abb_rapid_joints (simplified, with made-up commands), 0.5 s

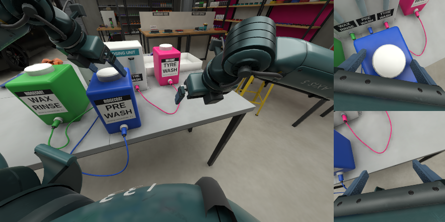R joints 97 20 -74 116 -108 89 64, 423 33 174, 50 29 -82, 51 -86 0, 110. L joints 124 81 -88 126 -90 93 46, 407 340 233, 57 3 -82, 4 -100 -1, 110. Torso joints 272. Base. Head 18 42. Camera 109 26 387, 71 23 -67, 31 -95 0
T_ROB_R: MoveAbsJ [97.2,20.4,-74.1,116.3,-107.7,88.7,64.5], v10, fine, tool0;
T_ROB_R: g_MoveTo 110.0;
T_ROB_L: MoveAbsJ [124.4,80.7,-87.7,125.6,-90.3,92.6,46.2], v10, fine, tool0;
T_ROB_L: g_MoveTo 110.0;
Set_torso [271.9];
Set_base [0.0,0.0,0.0];
Set_head [18.3,41.9];

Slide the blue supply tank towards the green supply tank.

T_ROB_R: MoveAbsJ [97.2,20.4,-74.1,116.4,-107.8,88.6,64.5], v10, fine, tool0;
T_ROB_L: MoveAbsJ [132.8,74.2,-84.7,120.8,-88.7,100.8,51.9], v150, fine, tool0;
Set_torso [272.7];
Set_base [0.2,0.1,0.0];
